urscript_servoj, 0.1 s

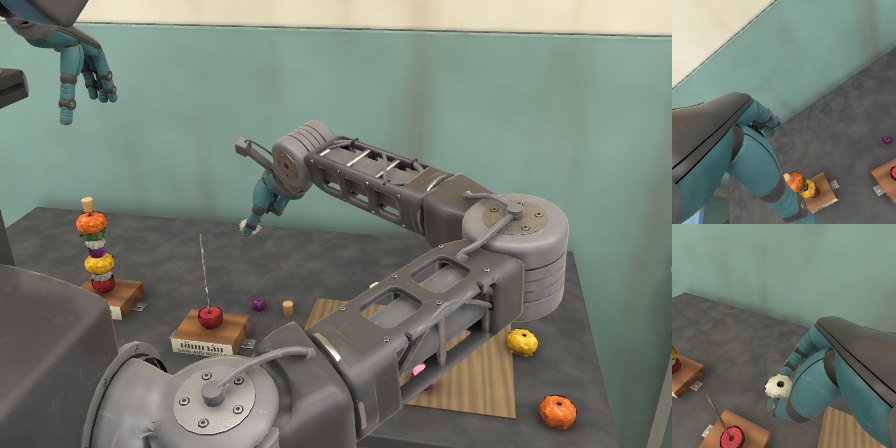R joints 103 46 -97 101 84 -46 63, 602 -71 212, -5 49 -87, 99 12 1, 16, tips 15 24 124, 15 67 126, 7 45 65, -10 42 57. L joints 115 39 -75 95 81 -98 54, 545 148 414, 0 0 -100, -100 0 0, 96, tips 15 12 123, 21 -106 124, 4 -106 125, -13 -107 122. Torso joints 245. Base. Camera -303 -411 681, 88 19 -44, 21 -98 -1
servoj([1.7892, 0.8070, -1.6903, 1.7666, 1.4715, -0.7996, 1.1029]) # right
rq_move(212) # right
set_thumb([0.015, 0.024, 0.124]) # right
set_index([0.015, 0.067, 0.126]) # right
set_middle([0.007, 0.045, 0.065]) # right
set_ring([-0.010, 0.042, 0.057]) # right
servoj([2.0052, 0.6757, -1.3118, 1.6507, 1.4156, -1.7068, 0.9435]) # left
rq_move(0) # left
set_thumb([0.015, 0.012, 0.123]) # left
set_index([0.021, -0.106, 0.124]) # left
set_middle([0.004, -0.106, 0.125]) # left
set_ring([-0.013, -0.107, 0.122]) # left
set_torso([0.245])
set_base([0.000, 0.000, 0.0000])

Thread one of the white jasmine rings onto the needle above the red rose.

servoj([1.8127, 0.8255, -1.6568, 1.8178, 1.5257, -0.8376, 1.0761]) # right
rq_move(252) # right
set_thumb([0.016, 0.031, 0.123]) # right
set_index([0.016, 0.061, 0.124]) # right
set_middle([0.006, 0.045, 0.065]) # right
servoj([2.0063, 0.6748, -1.3118, 1.6485, 1.4157, -1.7079, 0.9419]) # left
